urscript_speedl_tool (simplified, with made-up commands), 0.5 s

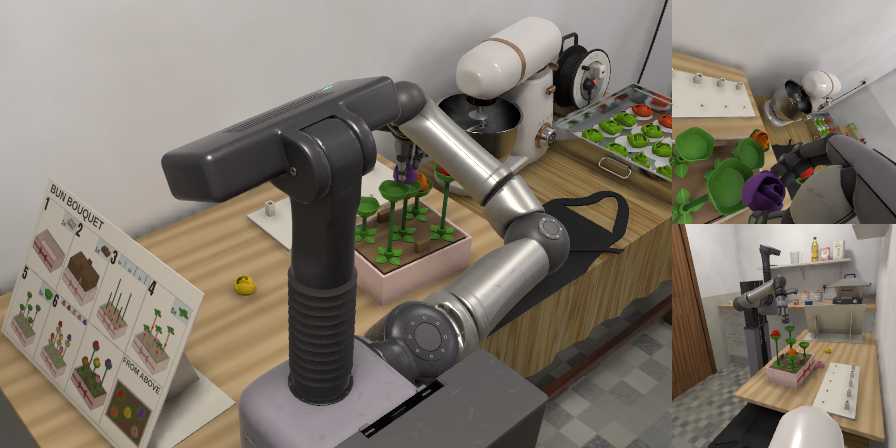R 143 775 1217, 0 100 0, 38 0 92, 34, tips 13 12 105, 20 59 105, 5 58 105, -9 35 50. Base. Camera 1167, 1 59 80, 100 -2 0

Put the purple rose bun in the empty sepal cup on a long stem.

speedl(in_tool([0.037, 0.003, 0.035, -0.01, 0.02, 0.00]), a=5)
rq_move(193)
set_thumb([0.000, 0.000, 0.000])
set_index([0.000, 0.000, 0.000])
set_middle([0.000, 0.000, 0.000])
set_ring([0.000, 0.000, 0.000])
set_base([0.000, 0.000, 0.000])
